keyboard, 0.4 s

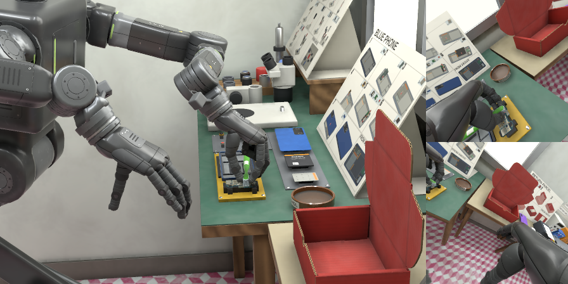R -125 461 971, 0 100 0, 99 0 -15, 96, tips 15 -12 123, 21 106 124, 4 106 125, -13 107 122, -28 104 102. L 45 539 1250, -3 99 -14, -99 -1 14, 8, tips 16 -33 124, 24 -57 125, 6 -55 125, -10 -43 56, -22 -41 51. Base. Camera 1329, -2 35 94, 100 5 0

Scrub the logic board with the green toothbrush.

L> a2 s1 x8
